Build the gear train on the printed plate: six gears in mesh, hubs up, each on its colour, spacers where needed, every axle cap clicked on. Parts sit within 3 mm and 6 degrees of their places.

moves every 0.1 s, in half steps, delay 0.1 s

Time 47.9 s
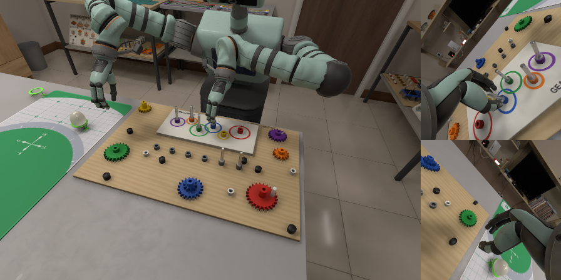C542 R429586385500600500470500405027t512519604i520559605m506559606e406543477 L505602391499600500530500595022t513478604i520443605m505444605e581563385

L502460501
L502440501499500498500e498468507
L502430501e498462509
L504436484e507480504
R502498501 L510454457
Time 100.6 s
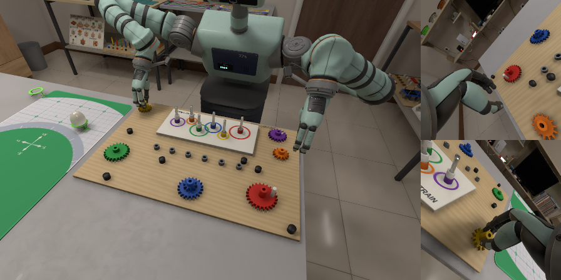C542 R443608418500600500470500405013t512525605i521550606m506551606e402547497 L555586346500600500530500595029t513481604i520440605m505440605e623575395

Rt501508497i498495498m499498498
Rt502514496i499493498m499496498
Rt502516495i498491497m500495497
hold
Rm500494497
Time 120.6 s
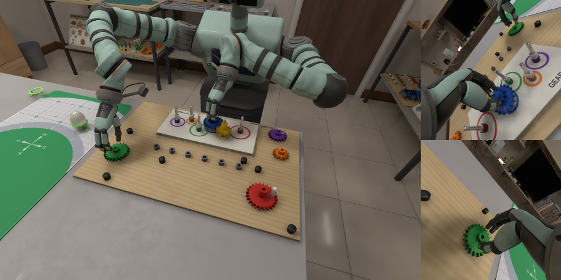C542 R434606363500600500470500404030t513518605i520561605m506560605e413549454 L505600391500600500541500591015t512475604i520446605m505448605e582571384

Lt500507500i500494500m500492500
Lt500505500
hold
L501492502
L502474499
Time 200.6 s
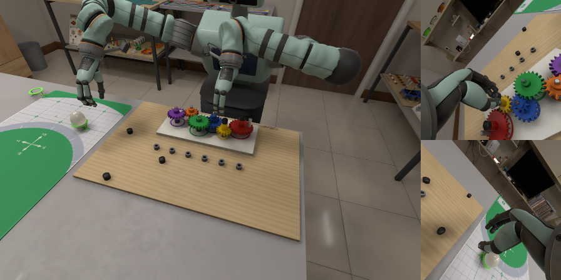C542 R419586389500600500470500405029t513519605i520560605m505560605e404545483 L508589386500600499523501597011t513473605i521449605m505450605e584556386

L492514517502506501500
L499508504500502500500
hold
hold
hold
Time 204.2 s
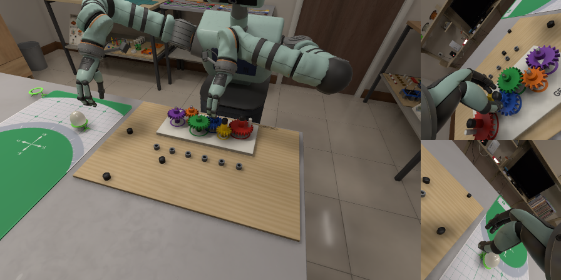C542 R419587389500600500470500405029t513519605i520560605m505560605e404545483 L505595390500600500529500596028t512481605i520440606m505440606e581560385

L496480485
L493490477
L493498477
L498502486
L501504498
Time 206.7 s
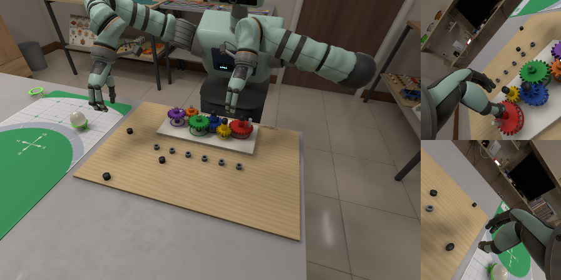C542 R432586380499600500470500405028t513519605i520560605m505560605e408541472 L521587384500600499530501596037t513487605i520437606m505437606e599558387

R579526450 L609486489
R578528452 L609486489
R578530454 L609490489
R578532452 L611492488
R574534453 L609494489
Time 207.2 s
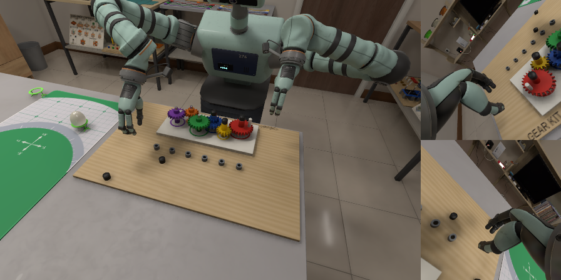C542 R453595366499600500470500405028t513519605i520560605m505560605e420540451 L550584380500600499530501596035t513485604i520437606m505437606e630561401

R563536461 L600498492
R551534468 L584502494
R528526481 L553506497
R508518493 L525510499
R500516500
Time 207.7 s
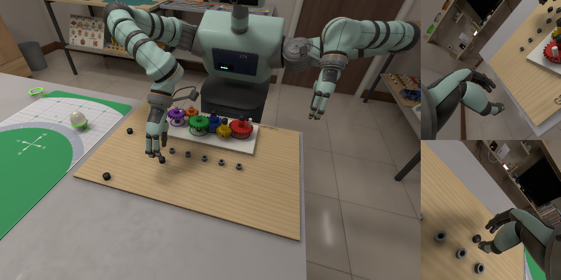C542 R468604355499600500470500405028t513519605i520560605m505560605e431545437 L574585377500600499530501596035t513485604i520437606m505437606e649549432

R498512501
R499506502 L501498502
R499502504
hold
R499498502
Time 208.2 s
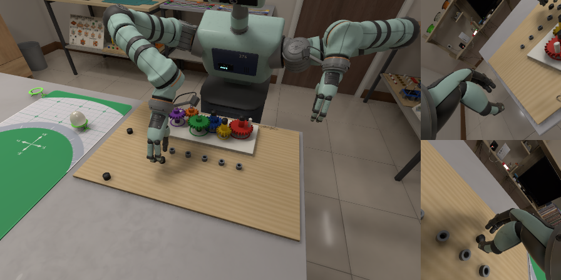C542 R469607355499600500470500405028t513519605i520560605m505560605e431546437 L576586376500600499529501596035t513485604i520437606m505437606e649547434

L499498502500502500500
hold
hold
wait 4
R497498503 L499496502
L497496503
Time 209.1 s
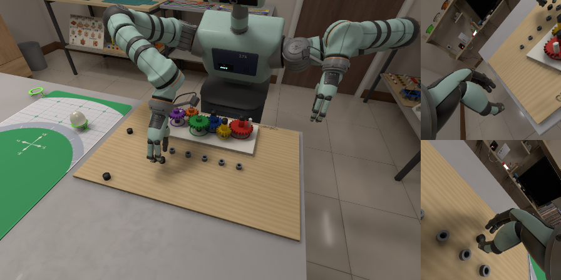C542 R469607355499600500470500405028t513519605i520560605m505560605e431546437 L575586377500600499530501595035t513485604i520437606m505437606e649547434

hold
hold
hold
R499506504
R498516507501500498500
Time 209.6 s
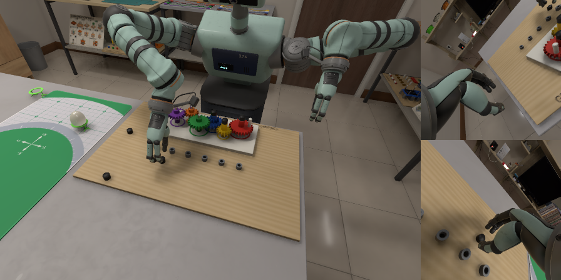C542 R468608355499600500470499405028t513519605i520560605m505560605e431547437 L575586377500600499530501595035t513485604i520437606m505437606e649548433

R497518505 L501498502
R499514502
R501508502
R501502502
hold
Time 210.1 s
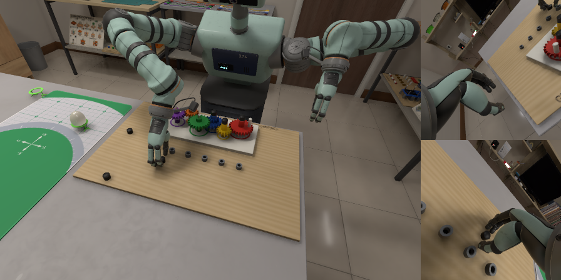C542 R468612356500600500470501405028t513519605i520560605m505560605e430549436 L575586376500600499530501595035t513485604i520437606m505437606e649548433

R499498502
Rt500506500i500495500m500495500
hold
Rt500506500i500494500m500495500
Rt500505500i500494500m500495500
Rt500505500i500494500m500495500
Rt500505500i500494500m500495500
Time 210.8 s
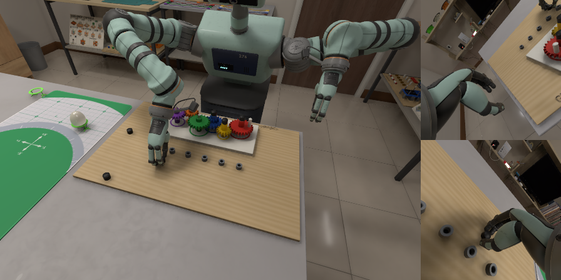C542 R468612356500600500470501405016t513525605i520554606m505555605e430549436 L575586376500600499530501595035t513485604i520437606m505437606e649548433

Rt500501500i500497500m500495500
Rt500505498i499498499m500499499
Rt500506498i499498499
hold
Rm500499499
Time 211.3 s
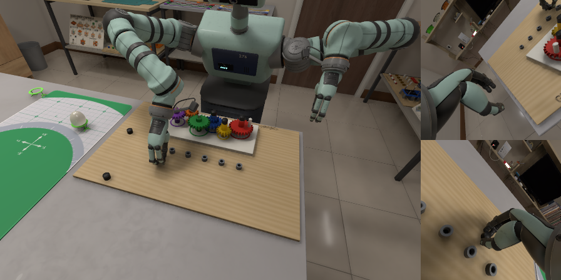C542 R468612356500600500470501405012t513527605i520551606m505552605e430549436 L575586376500600499530501595035t513485604i520437606m505437606e649548433

Rm500498499
hold
hold
R503474510
R511452518498500501500
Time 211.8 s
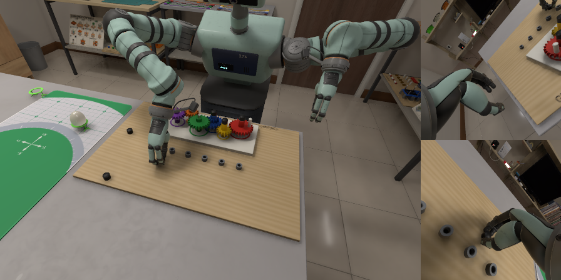C542 R468612356500600500470501405012t512527605i520551606m506552605e430549436 L575586376500600499530501595035t513485604i520437606m505437606e649548433

R528440538
R544438558
R552444570
R555450574
R558458577
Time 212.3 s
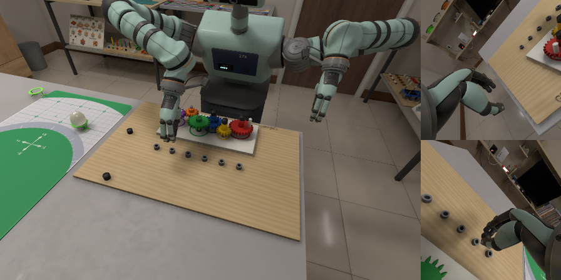C542 R477598367500600499470499405012t512527605i520551606m506552605e431539441 L575586377500600499530501595035t513485604i520437606m505437606e649548433

R558464577
R552474570e523466508
R544486558
R528500538
R509510518t502505499i499497499
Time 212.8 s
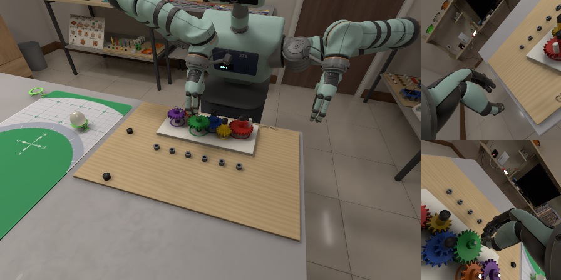C542 R492590385500600499470499405012t512527605i520551606m506552605e435529445 L575586377500600499530501595035t513485604i520437606m505437606e649547433

R502508506
hold
hold
hold
hold
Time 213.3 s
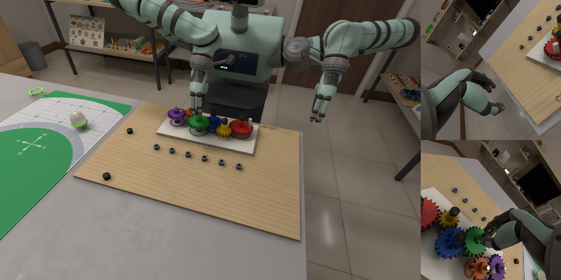C542 R494592387500600500470500405012t513527605i520551606m506552605e436529444 L575586376500600499530501595035t513485604i520437606m505437606e649548433

hold
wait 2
R499500502501500502500
R497504503
R499508502
R499508502
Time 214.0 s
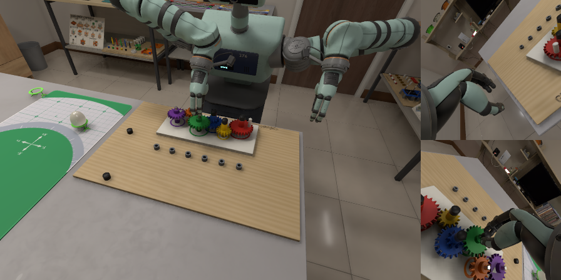C542 R493593387499600500470500405012t513527605i520551606m506552605e436529444 L575586377500600499530501595035t513485604i520437606m505437606e649548433

R499508502t500504499
R499506502
R499504502
hold
hold
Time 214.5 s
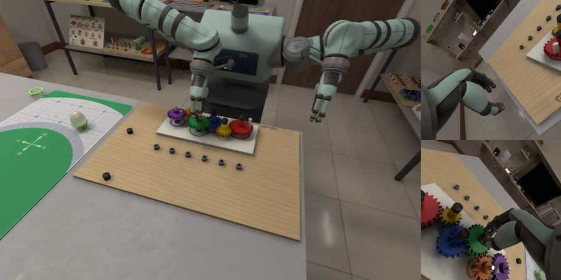C542 R493596387499600500470500405012t513527605i520551606m506552605e436530443 L575586376500600499530501595035t513485604i520437606m505437606e649548433

R499498502
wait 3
Rt500502499i500498499m500499500
Rt501500500i500500501m500499500
Rt500499500i500501500m500501500
Rt500498500i500502500m500502500
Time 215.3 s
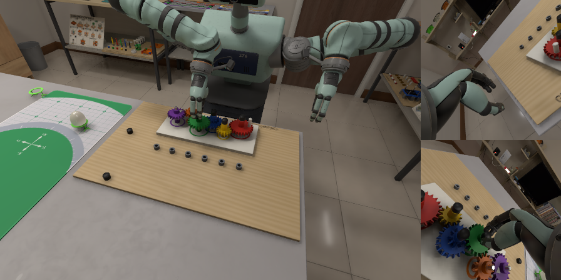C542 R493596387499600500470500405013t513527605i520552606m506552605e436530443 L575586376500600499530501595035t513485604i520437606m505437606e649548433

Rt500498500i500503499m500503500
Rt500497500i500503500m500504500
Rt500493500i500508500m500507500
Rt500494500i500506500m500505500
Rm500503500
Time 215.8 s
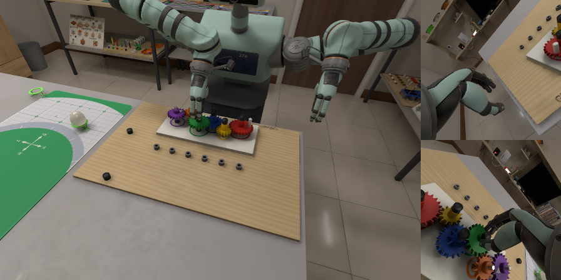C542 R493596387499600500470500405024t513522605i520557606m506558605e436530443 L575586376500600499530501595035t513485604i520437606m505437606e649548433

hold
hold
hold
R499490502499500498500
R499476502
R497472497499500498500
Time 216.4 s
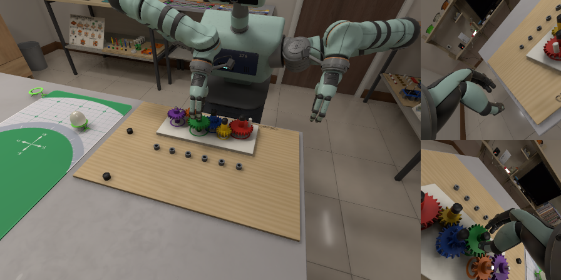C542 R493595387500600500470500405029t513519605i520560606m506560605e436530443 L575586376500600499530501595035t513485604i520437606m505437606e649548433

R494476487
R492486481
R491494476
R492500479
R496504493
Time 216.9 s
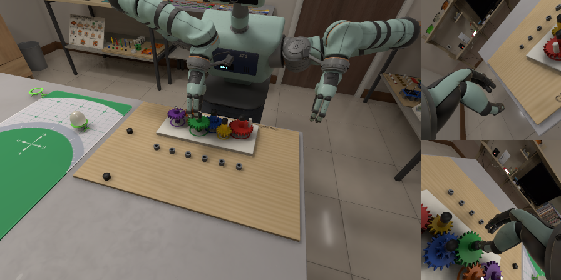C542 R492591382501600500470500405029t513519605i520560606m506560605e436530444 L575586376500600499530501595035t513485604i520437606m505437606e649548433

R498506501
R499506502
R499506502
R499510502
R499516502
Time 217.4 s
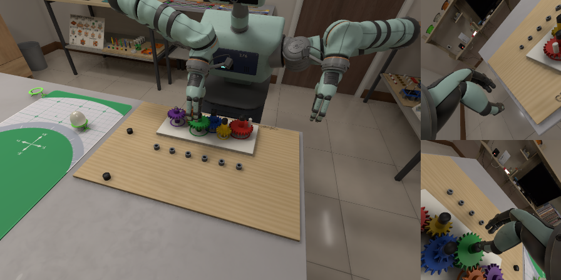C542 R492593381501600500470500405028t513519605i520560606m506560605e436531443 L575586377500600499530501595035t513485604i520437606m505437606e649548433

R497522503t499499500
R496524501
hold
hold
Rt500497501
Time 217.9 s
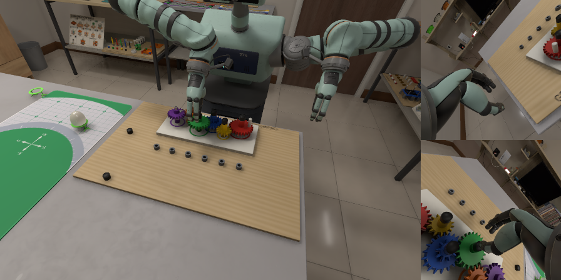C542 R492593382501600500470501404027t512521603i520560606m506560605e436532442 L575586377500600499530501595035t513485604i520437606m505437606e649548433

hold
R496516501t500497502
R499504502t501497502 L498496501
R495492504
R487484506497500503500
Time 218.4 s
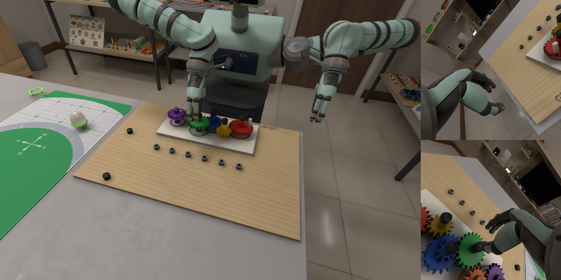C542 R492593381501600501470501405028t512519604i520560606m506560605e436532442 L575587376500600499530501595035t513485604i520437606m505437606e649548432

R463482509497500503500t500498501
R432490511t500501500
R409502510t500502499
R398512509
R398518509
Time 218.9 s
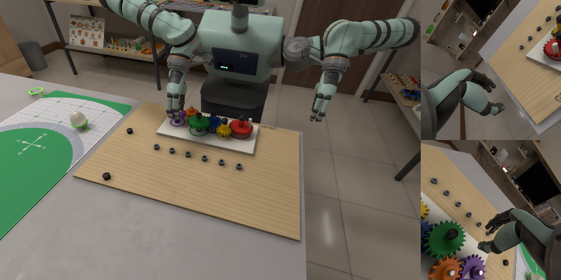C542 R476592383500600500470500405029t513518605i520560606m506560605e426532450 L575586377500600499530501595035t513485604i520437606m505437606e649547433

R400522508
R400524508
R401526510
R407528510
R419530507
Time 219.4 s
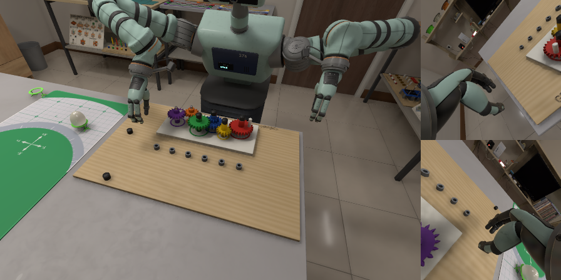C542 R448599386500600500470500405028t513519604i520560606m506560605e411541466 L575586377500600499530501595035t513485604i520437606m505437606e649547433

R441528505
R470522505
R490516503
R501512502
R502508501
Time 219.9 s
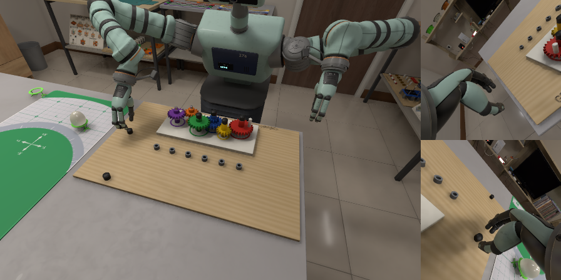C542 R437606386500600500470500405028t513519604i520560606m506560605e406546472 L575586377500600499530501595035t513485604i520437606m505437606e649547433

R501506502
hold
hold
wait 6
R502506499
R504516499
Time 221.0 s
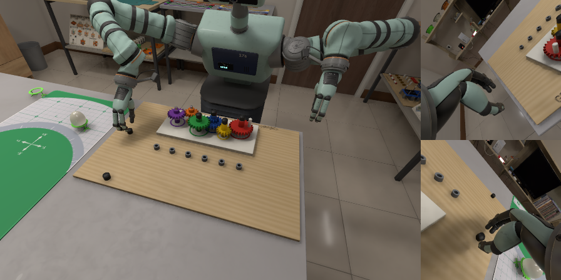C542 R438607386500600500470500405028t513519604i520560606m506560605e406546472 L575586377500600499530501595035t513485604i520437606m505437606e649548433

R502518499
R501516502
R501510502
hold
Re506494492
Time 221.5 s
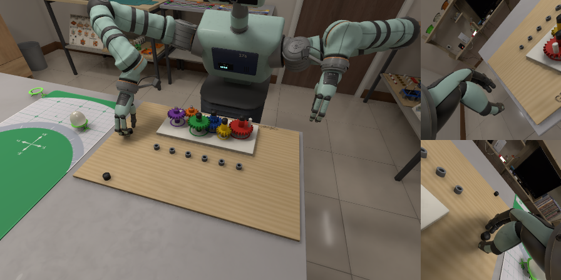C542 R438612386500600500470500405028t513519604i520560606m506560605e406548470 L575586377500600499530501595035t513485604i520437606m505437606e649548433

R501498502t500502500i500496500m500498500
Rt500504500i500494500m500495500
hold
Rt500504500i500494500m500495500
Rt499504500i500494500m500495500
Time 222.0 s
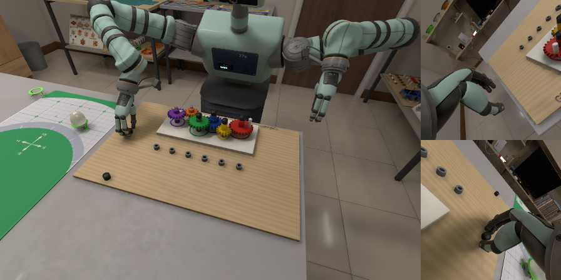C542 R438612386500600500470500405021t513522604i520555606m506556605e406547470 L575586377500600499530501595035t513485604i520437606m505437606e649548433

Ri500494500m500495500
Rt500504500i500494499m500495500
Rt500502500i500493499m500495500
Ri499498500m500499500
Rt501505499i499498500m500499499
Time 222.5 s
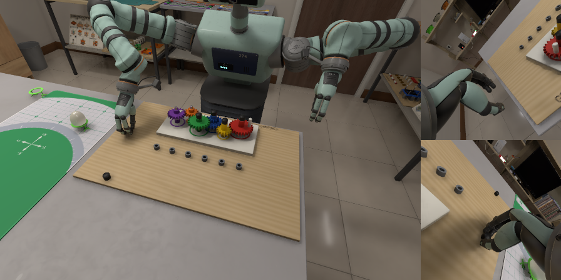C542 R438612386500600500470500405012t512525605i521548606m506550606e406547470 L575586377500600499530501595035t513485604i520437606m505437606e649548433

Ri499499499
Rt501507498i500497499m500497499
hold
hold
R506476505
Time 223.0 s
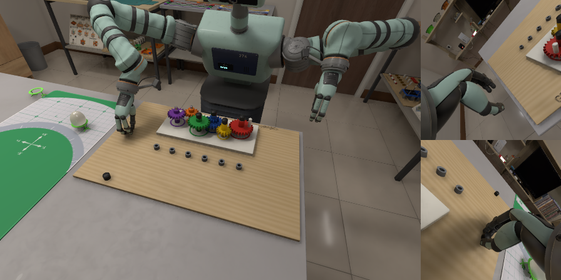C542 R438612386500600500470500405011t513526604i521548606m506550606e406547470 L575586377500600499530501595035t513485604i520437606m505437606e649548433

R517454508
R542440515
R565438523
R578442525
R585450527502500499500
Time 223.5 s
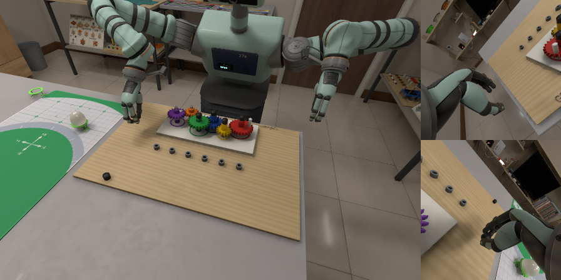C542 R447601389500600499470499405011t513526604i521548606m506550606e408542470 L575586377500600499530501595035t513485604i520437606m505437606e649548433

R588458529
R588464529
R578474525
R562486521e535474471
R537500514
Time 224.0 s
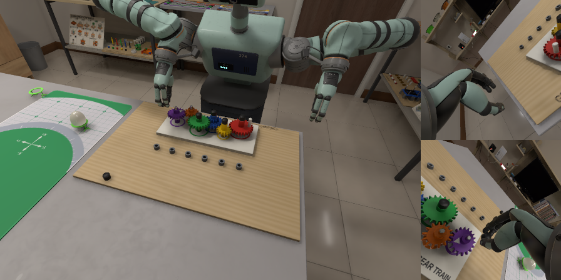C542 R470591395499600500470500405011t513526604i521548606m506550606e417533462 L575586377500600499530501595035t513485604i520437606m505437606e649548433

R517508508
R503506503
hold
R499498502
hold
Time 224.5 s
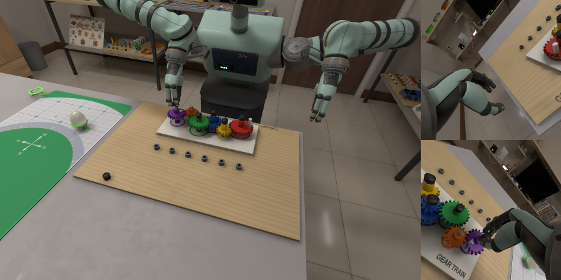C542 R475592397500600500470500405011t513526604i521548606m506550606e420531459 L575586377500600499530501595035t513485604i520437606m505437606e649548433

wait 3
R498498501
R498500501
R501504502
R501508502
R499510502
R499510502
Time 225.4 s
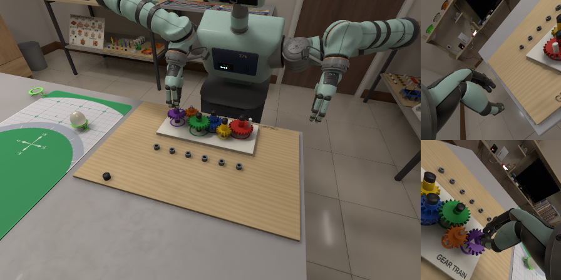C542 R475594397500600500470500405011t513526604i521548606m506550606e420532458 L575586377500600499530501595035t513485604i520437606m505437606e649548433

R499508502
R501504502
R501500502t501505499i499496499m499496498
hold
hold
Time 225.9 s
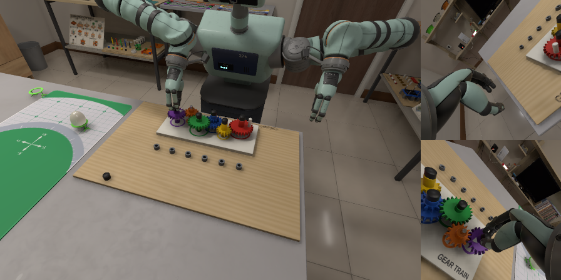C542 R475596397500600500470500405011t513526604i521548606m506550606e420533457 L575586377500600499530501595035t513485604i520437606m505437606e649548433

Ri499497499m500497499
Rt500503500i499499500m500499500
Rt500501500i500501500m500501500
Rt500499500i500501500
Rt500498500i500502500m500502500
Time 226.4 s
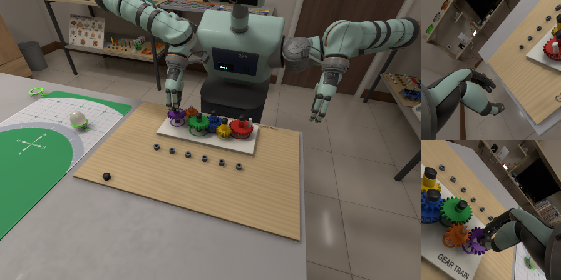C542 R475596397500600500470500405012t513524605i520548606m505550605e420533457 L575586377500600499530501595035t513485604i520437606m505437606e649548433

Rt500498500i500502500m500503500
Rt500497500i500504500m500504500
Rt500493500i500512500m500508500
Rt500496500i500510500
Ri500507499
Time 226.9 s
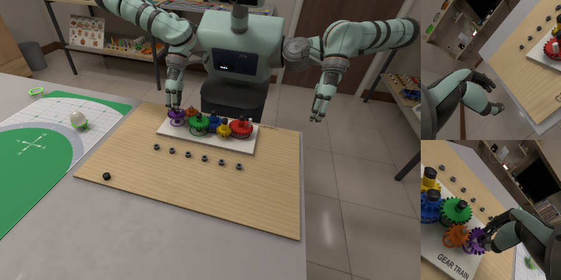C542 R475596397500600500470500405020t513521605i521553606m505555605e420533457 L575586377500600499530501595035t513485604i520437606m505437606e649548433

hold
hold
hold
R499490502i499500500
R499476502
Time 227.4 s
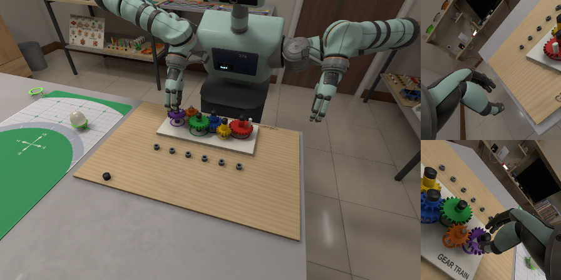C542 R475596397500600500470500405029t513518605i521560605m505560605e420533457 L575586377500600499530501595035t513485604i520437606m505437606e649548433

R497472497498500501500
R495478489
R491488482
R489496478
R493500483
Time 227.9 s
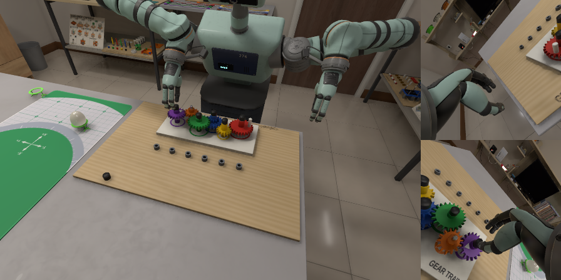C542 R474591393500600500470500405029t513518605i520559605m505560605e420532458 L575586377500600499530501595035t513485604i520437606m505437606e649548433

R496504495
R499506502
R499506504
R499506502
R499512502
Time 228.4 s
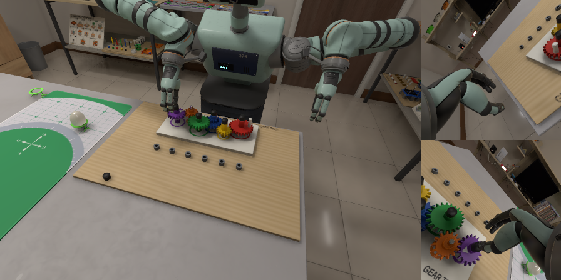C542 R473593392500600500470499405028t513519605i520559605m505560605e420533457 L575586377500600499530501595035t513485604i520437606m505437606e649548433

R499518502
R498524501
R498526501
Rt501500500
hold
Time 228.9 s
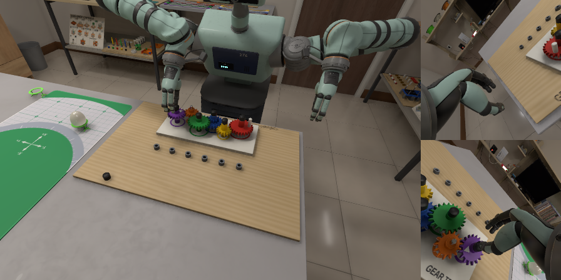C542 R474593392500600500470500405027t511520604i520559605m505560605e420533457 L575586377500600499530501595035t513485604i520437606m505437606e649548433

hold
R494522500t502499501
R496512501
R499498502t503499502
R495488497
